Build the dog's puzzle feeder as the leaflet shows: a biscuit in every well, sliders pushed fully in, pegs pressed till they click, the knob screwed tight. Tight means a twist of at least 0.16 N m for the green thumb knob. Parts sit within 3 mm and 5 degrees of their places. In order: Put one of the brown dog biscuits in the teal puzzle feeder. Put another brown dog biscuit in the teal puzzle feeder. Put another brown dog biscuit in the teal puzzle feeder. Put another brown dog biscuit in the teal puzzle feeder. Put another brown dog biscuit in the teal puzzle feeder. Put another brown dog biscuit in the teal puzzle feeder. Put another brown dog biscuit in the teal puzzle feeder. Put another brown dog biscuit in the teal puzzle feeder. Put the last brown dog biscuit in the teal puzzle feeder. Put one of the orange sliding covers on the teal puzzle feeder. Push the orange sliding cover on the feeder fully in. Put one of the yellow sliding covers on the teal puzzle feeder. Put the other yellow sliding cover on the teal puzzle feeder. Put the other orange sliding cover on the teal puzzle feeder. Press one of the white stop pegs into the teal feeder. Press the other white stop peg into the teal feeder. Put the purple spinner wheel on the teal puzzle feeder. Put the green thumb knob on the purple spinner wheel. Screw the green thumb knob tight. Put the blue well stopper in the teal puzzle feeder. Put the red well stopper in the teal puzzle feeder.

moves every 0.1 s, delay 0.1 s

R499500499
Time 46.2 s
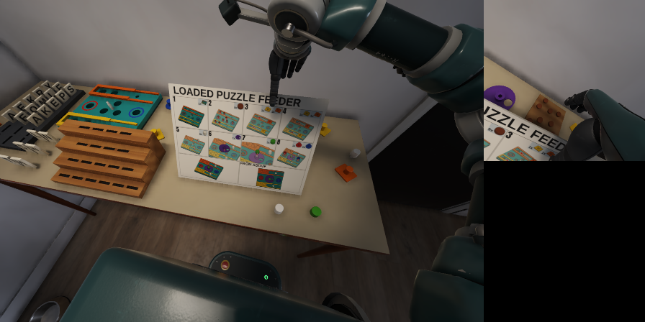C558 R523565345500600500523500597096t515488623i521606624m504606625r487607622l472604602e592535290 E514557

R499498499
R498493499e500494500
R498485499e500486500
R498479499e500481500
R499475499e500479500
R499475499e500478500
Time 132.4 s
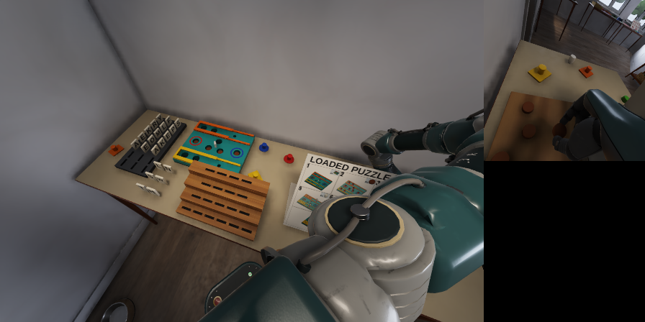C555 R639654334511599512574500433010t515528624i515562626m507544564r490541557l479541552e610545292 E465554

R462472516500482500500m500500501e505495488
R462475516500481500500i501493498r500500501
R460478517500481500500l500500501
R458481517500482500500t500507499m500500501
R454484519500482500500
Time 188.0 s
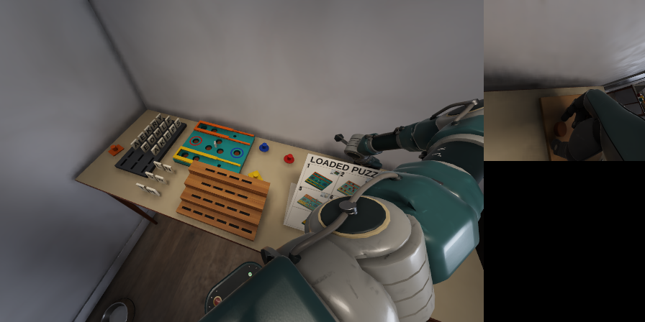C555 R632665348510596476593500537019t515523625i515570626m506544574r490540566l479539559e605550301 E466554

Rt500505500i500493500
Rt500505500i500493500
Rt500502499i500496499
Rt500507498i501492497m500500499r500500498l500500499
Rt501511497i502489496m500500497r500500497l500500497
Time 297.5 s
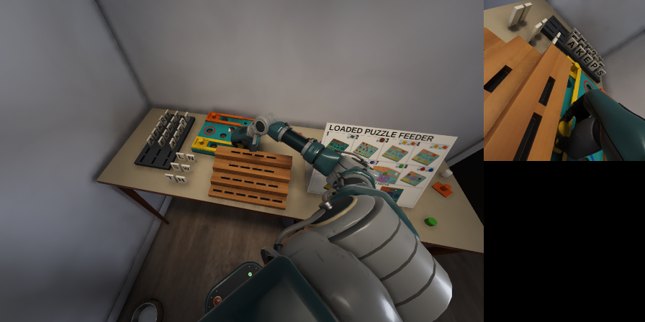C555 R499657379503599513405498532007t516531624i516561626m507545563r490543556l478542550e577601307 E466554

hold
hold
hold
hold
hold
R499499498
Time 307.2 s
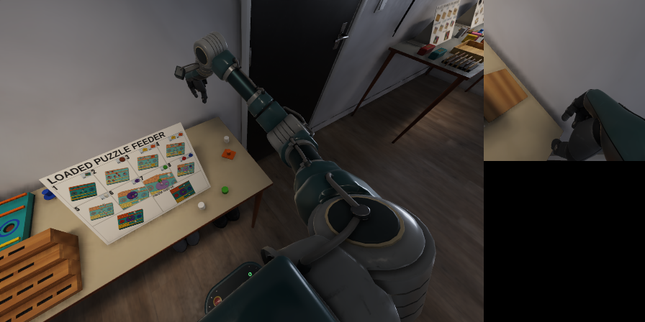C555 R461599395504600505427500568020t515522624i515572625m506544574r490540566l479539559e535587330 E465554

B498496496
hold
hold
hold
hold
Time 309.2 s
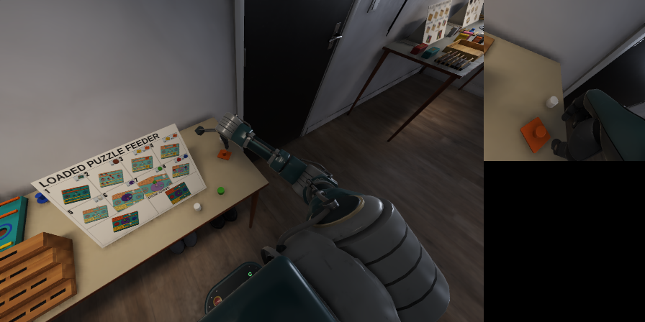C555 R484647378499600500489500599020t515522624i515572625m506544574r490540566l479539559e556613308 E465554

hold
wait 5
R499499499
hold
hold
hold
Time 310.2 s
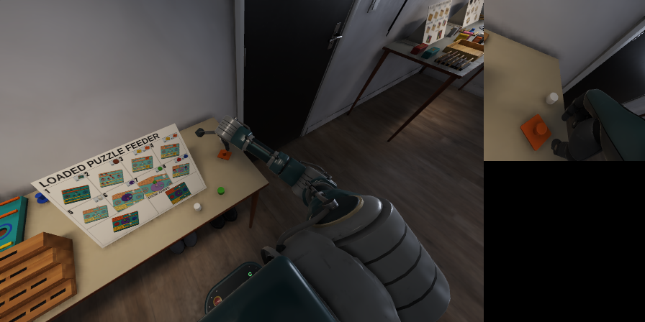C555 R485649378500600500492500600020t515522624i515572625m506544574r490540566l479539559e555614306 E466554

R496505499
R492512499
R490517499
R490519499
R493519499
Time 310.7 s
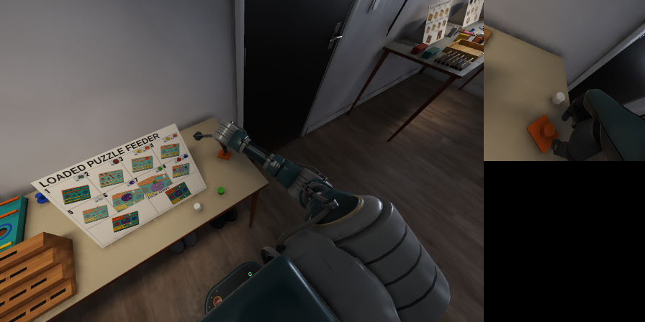C555 R482655378500600500492500600020t515522624i515572625m506544574r490540566l479539559e553615306 E466554

R496516498e498501499
R499514498
R500512499
R500507499
hold
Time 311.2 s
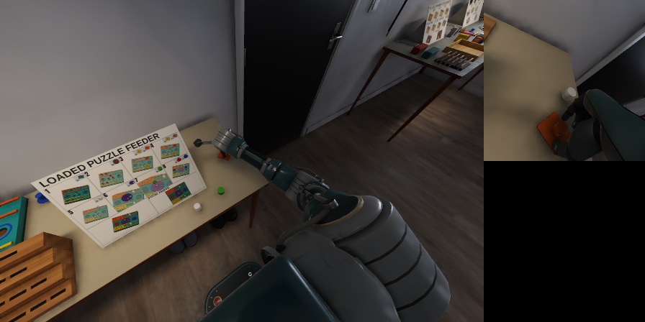C555 R480663378500600500492500600020t515522624i515572625m506544574r490540566l479539559e551617305 E466554

hold
Rt500503500i500497500
Rt500505500i500495500
Rt500505500i500495500
Rt500505500i500495500
Rt500504500i500495500
Rt500504500i500494500
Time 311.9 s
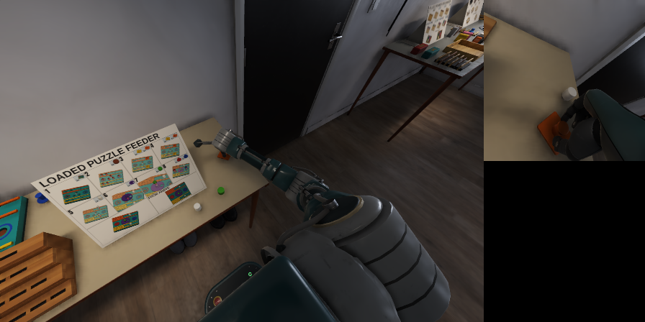C555 R480663378500600500492500600012t515528624i515567626m506544574r490540566l479539559e551617304 E466554

Rt500504500i501494500
Rt500501499i500498499
Rt501505498i501494498m500500499r500500499
Rt501510497i501491497m500500497r500500497l500500498
Rt501512497i502489497
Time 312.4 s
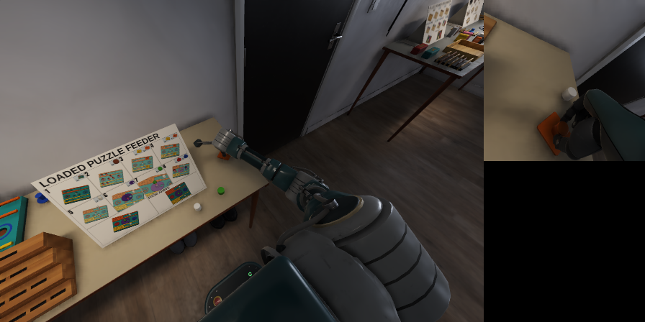C555 R480663378500600500492500600008t515530624i515563625m506544574r490540566l479539559e551617304 E466554

Rm500500497r500500497l501500497
Rm500500497r500500497
Rm500500497l501500498
Rm500500497r500500497l500500498
R500498498
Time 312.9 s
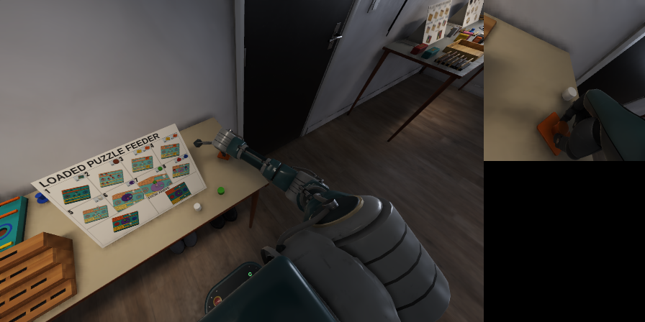C555 R480663378500600500492500600006t516532624i516562625m506544569r490540561l479539556e551617304 E466554

R500491499m500500497r500501497l500500498
R500481499500498500500
R499467499500494500500m500500497l500501498
R499458499500490500500m500500497r499501498
R499457499500485500500
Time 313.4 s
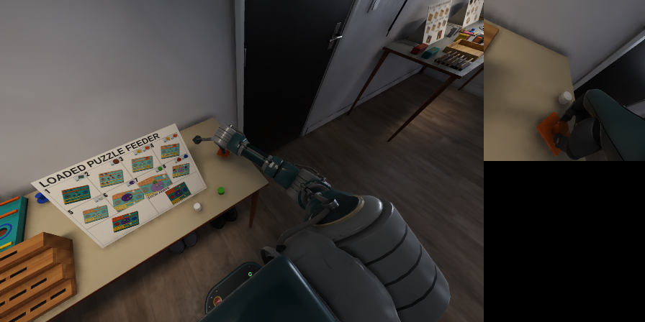C555 R480658378500600500489500599006t516532624i516562625m506544566r490541558l479540553e552615306 E466554

R499460499500482500500
R500460499500482500500m500501499r500502499l500501499
R500459499500483500500
R499453499500486500500
R499447498500490500500
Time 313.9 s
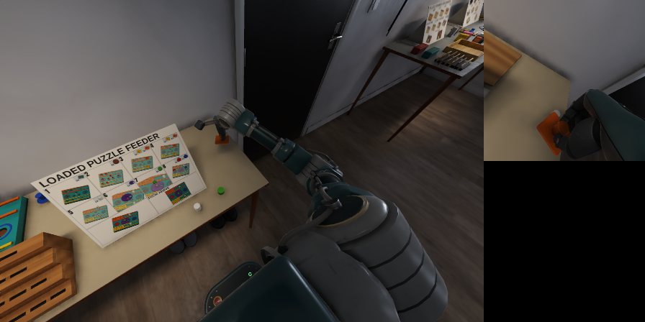C555 R480633378500600501458500591007t515532624i516562625m506545563r490543556l478541551e559606313 E466554

R500444498499492500500
R500443498499492500500
R500443499500492501500
R500444498500493501500
R501446498500493500500
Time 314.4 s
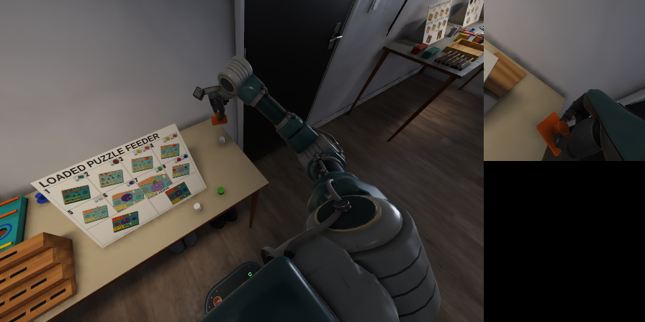C555 R480607378500600500444500583007t515532624i516562625m506545562r490543556l478541551e557595322 E466554

R500451498500494500500
R500463498500496500500
R500475498500497500500
R500488499
R500496499
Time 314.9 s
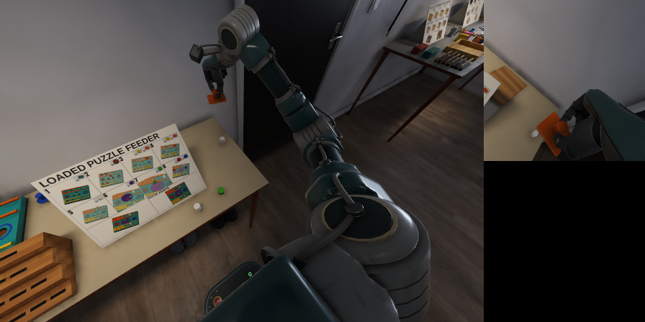C555 R480582378500600501436499577007t515532624i516562625m506545562r490543556l478541551e553585329 E466554

hold
hold
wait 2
B501503501
B503508502
R498499498t502510497 B505514503
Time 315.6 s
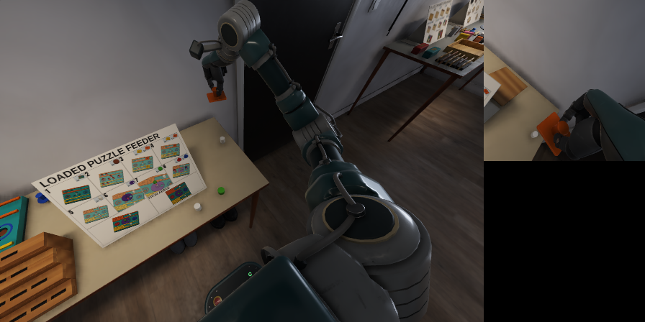C555 R480581378499600500435499576007t515532624i516562625m506545562r490543556l478541551e552585330 E465554

B506520504
B508525505
B510530506
B512535507
B513540508
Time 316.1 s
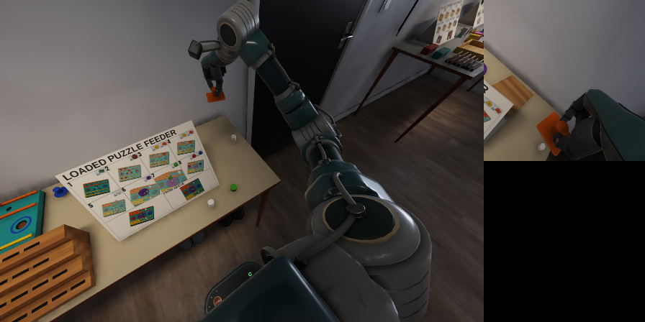C555 R480581378499600500435499576007t516532624i516562625m506545562r490543556l478541551e554585330 E465554

B515544510
B516549511
B517553511
B518556511
B519559512
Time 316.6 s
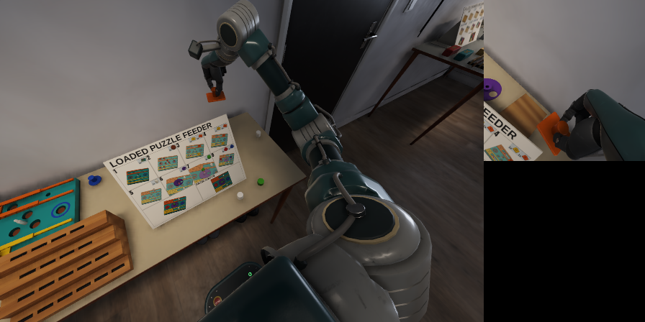C555 R480581378500600500435499576007t516532624i516562625m506545562r490543556l478541551e555585330 E465554

B520562513
B521565513
B522567514
B522568514
B522569515
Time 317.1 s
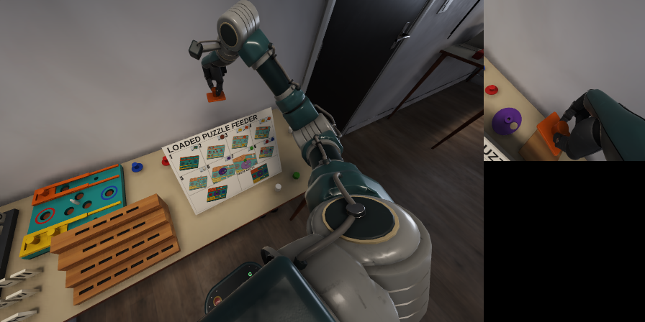C555 R480581378500600500435499576007t516532624i516562625m506545562r490543556l478541551e556585330 E465554

B523570514
B523570514
B523570514
B522569515
B522568515
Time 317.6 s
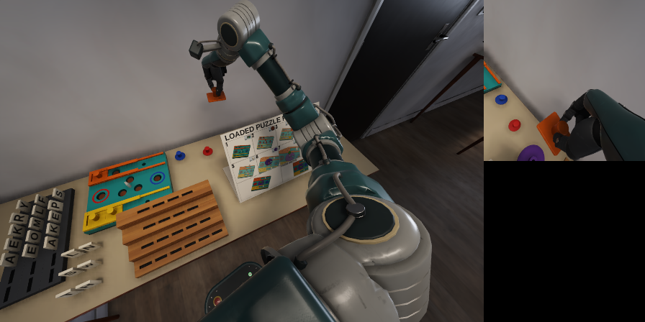C555 R480581378500600500435499576007t516532624i516562625m506545562r490543556l478541551e557585330 E466554

B521566514
B521564513
B520562513
B519559512
B518556511
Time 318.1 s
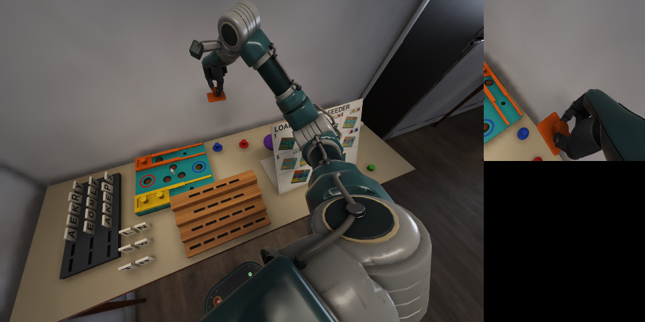C555 R480581378500600500435499576007t516532624i516562625m506545562r490543556l478541551e557585330 E466554

Rt500509497i501489496 B517552511
B516548510
B515544509
B513539508
B511534507
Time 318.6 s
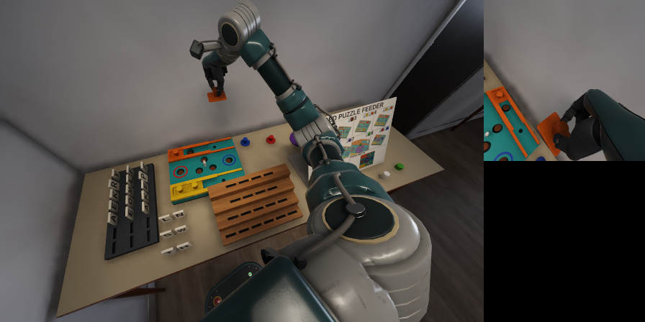C555 R480581378500600500435499576007t516531624i516561625m506545562r490543556l478541551e553585330 E466554

B510529506
B508524505
B506518504
B504513503
B503507501
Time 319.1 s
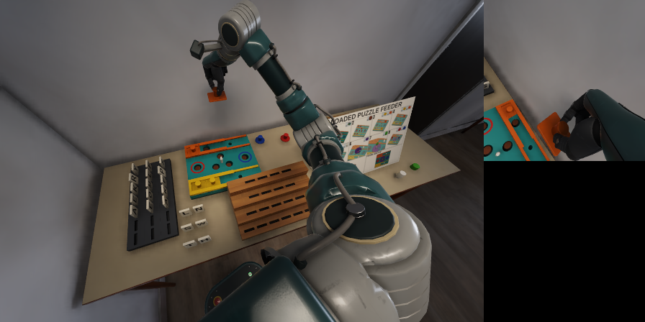C555 R481581378500600500435499576007t516531624i516561625m506545562r490543556l478541551e554585330 E466554

hold
hold
hold
hold
hold
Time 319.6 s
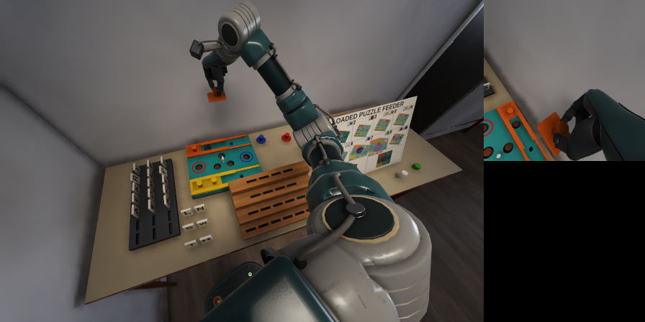C555 R480581378499600500435499576007t516531624i516561625m506545562r490543556l478541551e552585329 E465554

R500507500
R503516502
R506528505
R507538507500500499500
R508546508
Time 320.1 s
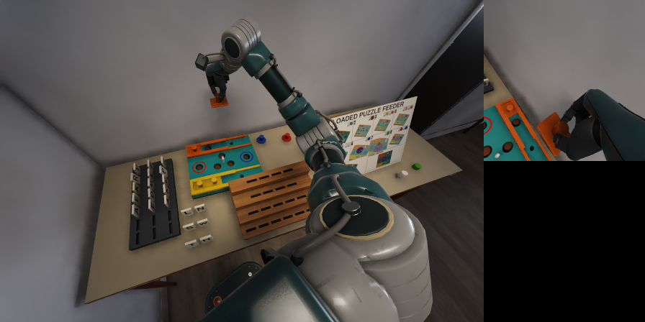C555 R482590380500600500435500576007t516531624i516561625m506545562r490543556l478541551e555588327 E466554

R508548509
R509549509
R509549509
R509550509500501500500
R509550509500502500500
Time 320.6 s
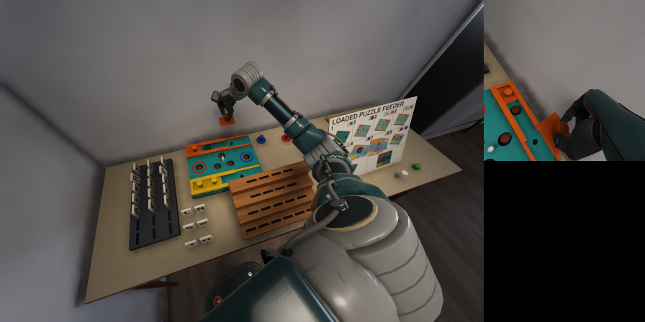C555 R486617385500600500435500576007t516531624i516561625m506545562r490543556l478541551e562597320 E466554

R510549510501502500500
R510548510501502500500
R509546510
R507541509
R504530506
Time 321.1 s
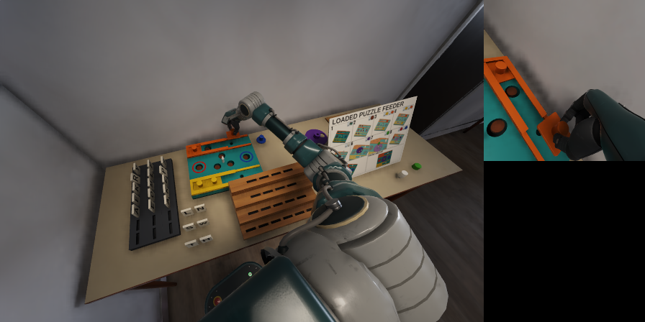C555 R491643392500600500437501578007t516531624i516561625m506545562r490543556l478541551e563604314 E466554

R502520501
R501509499
hold
hold
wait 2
Rt499510497
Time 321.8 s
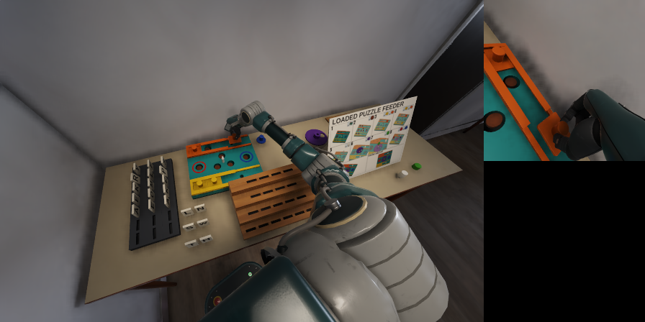C555 R492651393500600500437500578007t516531624i516561625m506545562r490543556l478541551e562606312 E466554

R500499499
hold
hold
hold
R500499498
R500501497
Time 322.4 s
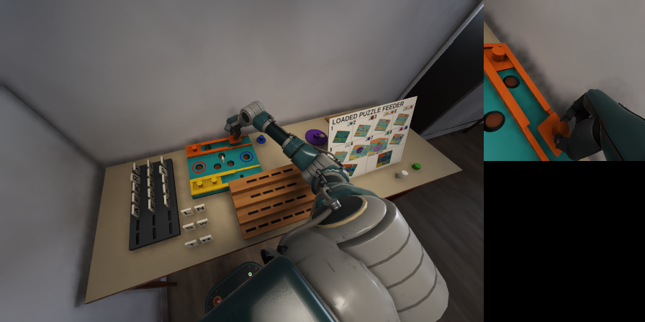C555 R492651393500600500437500578007t515531624i516561625m506545562r490543556l478541551e562606312 E466554

R500504497
R500505497
R500505496t502510497
R500504497
R499504498
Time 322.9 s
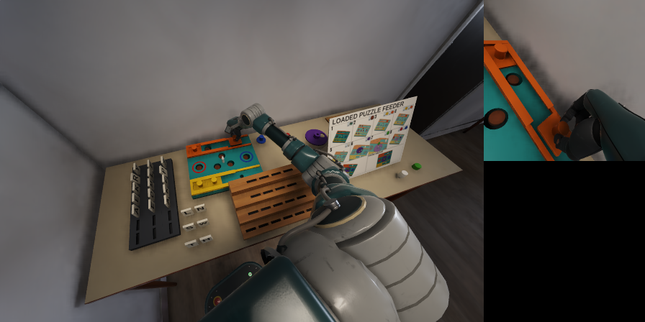C555 R493653392500600500437500578007t515531624i516561625m506545562r490543556l478541551e562607311 E466554

R499505499
R500505498
R501504498
R500503499
R500503499
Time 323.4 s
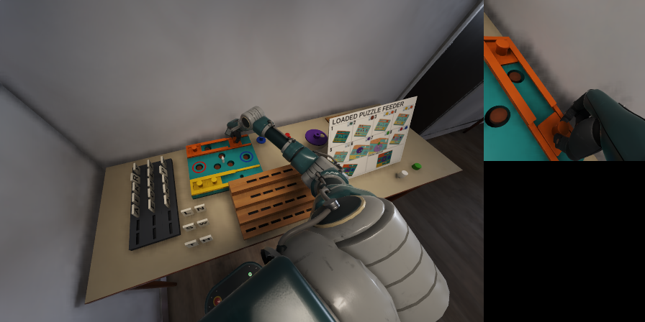C555 R493656392500600500437500578007t515531624i516561625m506545562r490543556l478541551e562608311 E466554

R500503499
hold
R500499499
hold
hold
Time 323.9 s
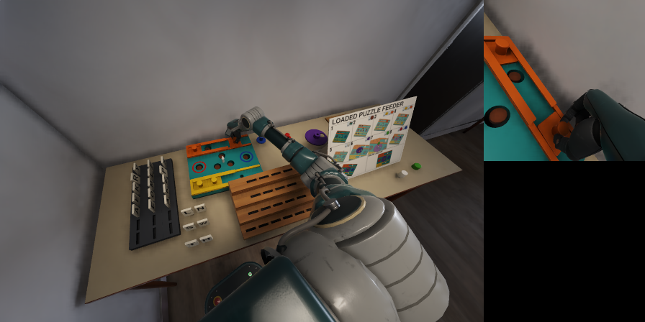C555 R492656393500600500437500578007t516531624i516561625m506545562r490543556l478541551e561608311 E466554

hold
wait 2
R494499496
R488499494500499500500
R482500493
R479500493
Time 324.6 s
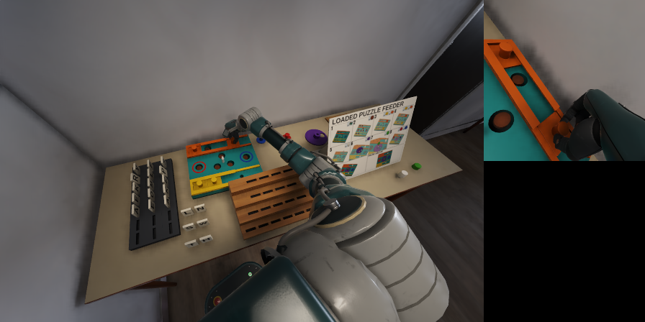C555 R489656391500600500437500577007t516531624i516561625m506545562r490543556l478541551e560608311 E466554

R474500491
R469500490
R466500489
R466500489
R467500489
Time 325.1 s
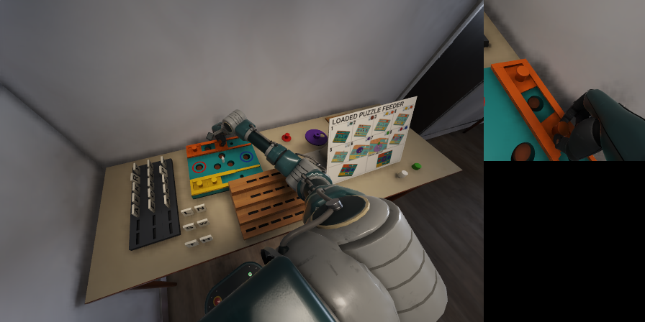C555 R474656387500600500437500577007t516531624i516561625m506545562r490543556l478541551e551611311 E466554

R469500489
R475500491
R482500494
R490500496
hold
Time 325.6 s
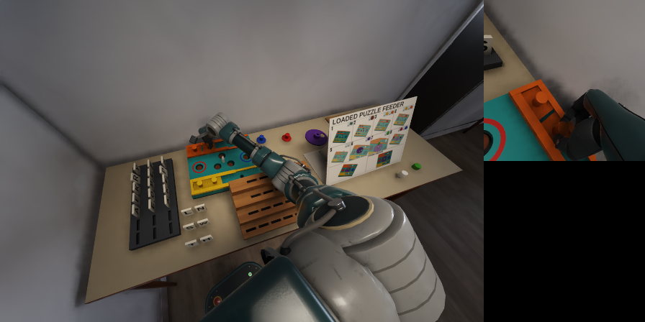C555 R461656383500600500437500577007t515531624i516561625m506545562r490543556l478541551e540613312 E465554

hold
hold
R498500498
R496500498t501508498i501493498
Rt500503500i500498500
Rt500499500i500501500
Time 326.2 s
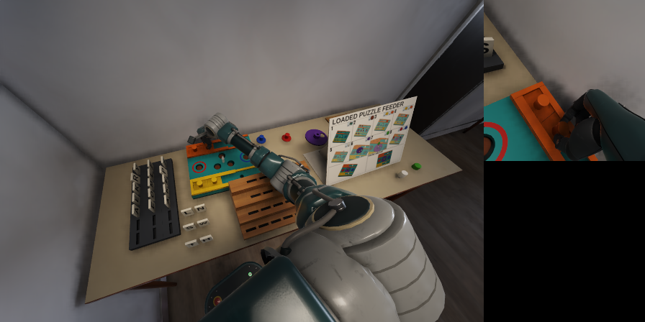C555 R459656383500600500437500577007t515531624i516561625m506545562r490543556l478541551e539613312 E465554

Rt500499500i500501500
Rt500498500i500502500
Rt501498500i500502500
Rt501496500i500503500
Rt501495500
Rt501495500
Rt501494501
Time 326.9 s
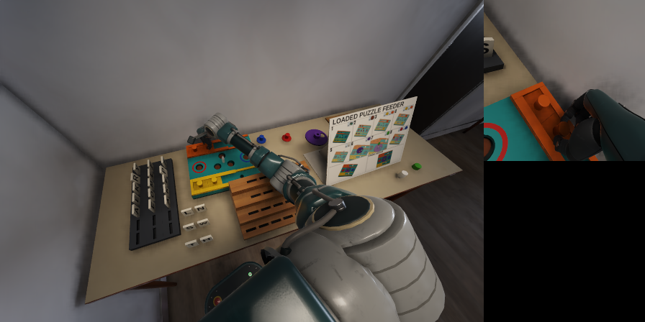C555 R459656383500600500437500577012t515528623i515565625m506545562r490543556l478541551e539613311 E466554

R500498498
R500491499
R501483498t500498500i500503500m500499502r500499501l500499501
R504475496i500505500m500499506r500499502l501498503
R509472492r500498506l501498505
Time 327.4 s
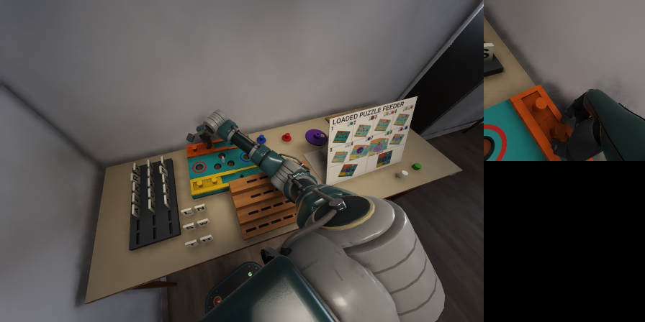C555 R460653382500600500437500577018t515523624i515566625m506545563r490543556l478541551e540612312 E466554

R519472486m500500506r500499504l500499503
R528475479i500502500m500500506r500499506l500500502
R535477474r500499505l500500502
R538478472
R539480470m500500502
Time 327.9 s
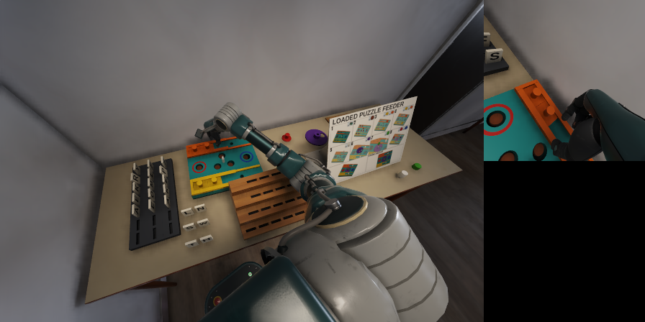C555 R471639374500600501437499578021t515522624i515572625m506544573r490540564l478539556e554611310 E466554

R539481470r500500501l500500502
R539480470
R539480470
R538480469l501500501
R537480469
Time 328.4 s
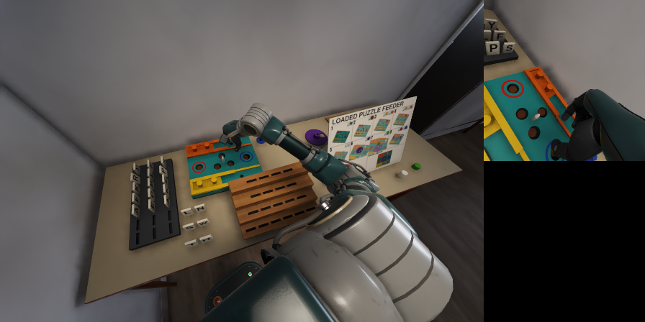C555 R495628357500600501437499578021t515522624i515572625m506544574r490540566l478539559e578606302 E466554

R535480470
R531482473
R523487480
R515491487
R508495493
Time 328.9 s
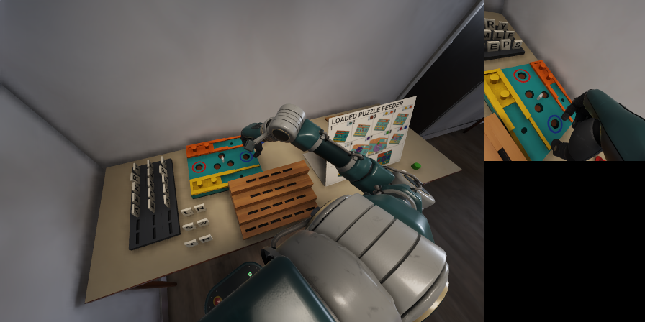C555 R510619344500600500437500578021t515522624i515572625m506544574r490540566l479539559e596596291 E465554

hold
hold
R499500500
hold
B500497493
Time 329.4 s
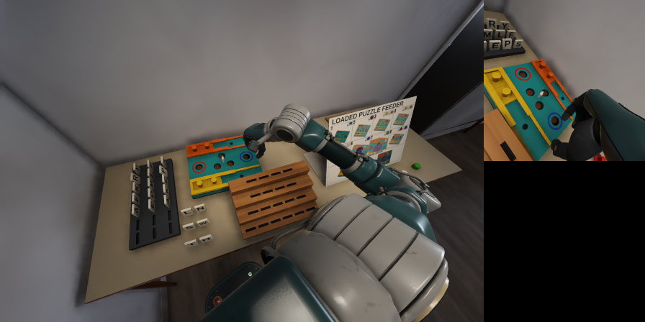C555 R512618343500600500437500578021t515522624i515572625m506544574r490540566l479539559e597596289 E466554

B499492482
B498487468
B498482457
B497478446
B496474438
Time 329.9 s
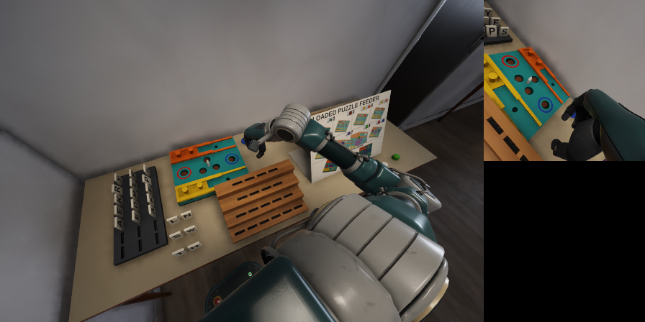C555 R512618344500600500437500578021t515522624i515572625m506544574r490540566l479539559e595595290 E466554

B496471431
B496469426
B495469424
B494469424
B495470427
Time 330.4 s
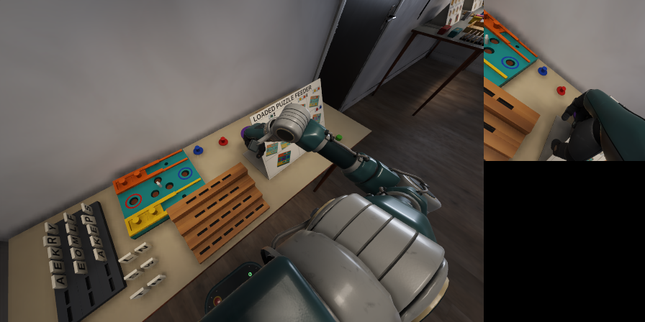C555 R512618343500600500437500578021t515522624i515572625m506544574r490540566l479539559e594595290 E466554

B496472431
B496475438
B496478447
B497482458
B499488469
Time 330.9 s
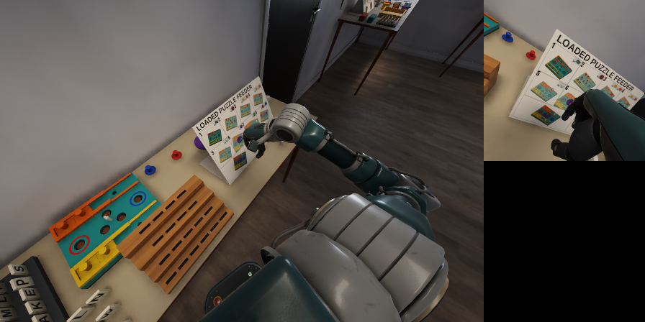C555 R512618343500600500437500578021t515522624i515572625m506544574r490540566l479539559e595595290 E465554

B500493481
hold
hold
R503503506 B500500500
R509507514500501500500
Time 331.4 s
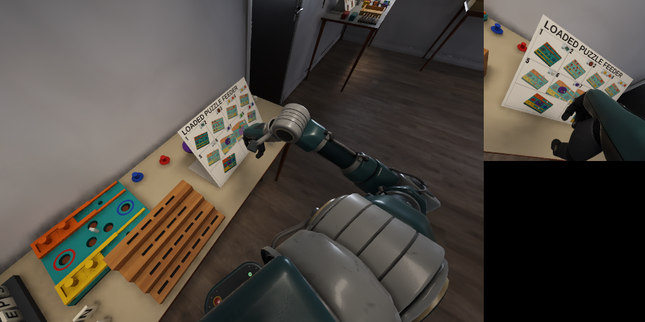C555 R512618343500600500437500578021t515522624i515572625m506544574r490540566l479539559e597595289 E465554

R516513524500503500500
R520517533501505500500
R522520536501509500500
R521519535500514500500
R519518532500517500500
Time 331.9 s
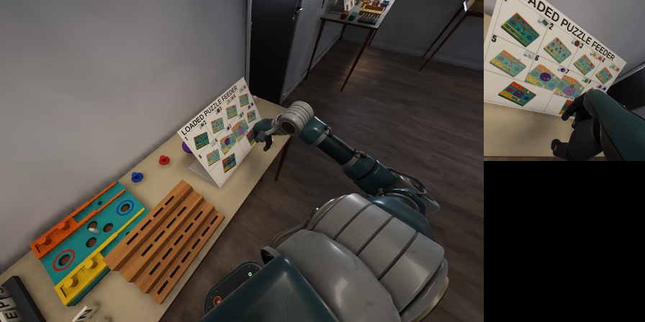C555 R520626358500600500443500582021t515522624i515572625m506544574r490540566l479539559e597597288 E465554

R518516531501519500500
R518516530501519500500
R519516532501517500500
R521518536501512500500
R523519540501507499500
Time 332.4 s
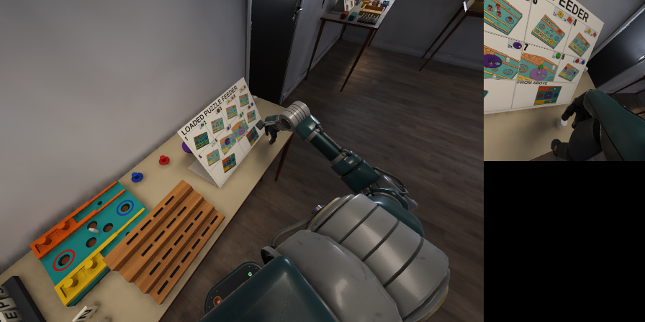C555 R532637378500600500475500597021t515522624i515572625m506544574r490540566l479539559e591602291 E466554

R523518540
R521517536
R515515525
R509511514
R503505505
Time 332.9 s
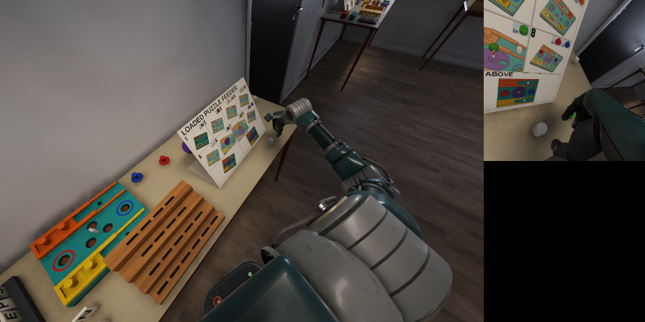C555 R542647396500600500479501598021t515522624i515572625m506544574r490540566l479539559e585602298 E466554

hold
hold
R496506498
R492512497500500501500
R490517497
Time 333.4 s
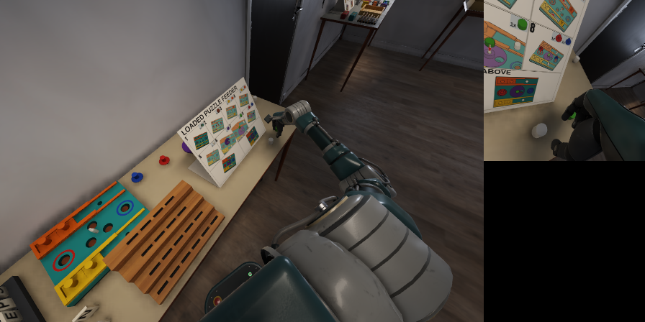C555 R542648398500600500479500598021t515522624i515572625m506544574r490540566l479539559e584602299 E466554

R490519497
R492519497
R495516498
R498514498
R500511498
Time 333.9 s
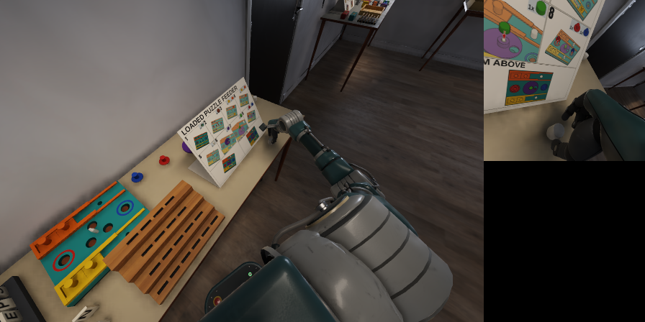C555 R538659397500600500479500598021t515522624i515572625m506544574r490540566l479539559e580607298 E466554

R500507498
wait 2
Rt500501500i500499500
Rt500504501i500497501
hold
Rt500504500i500496500
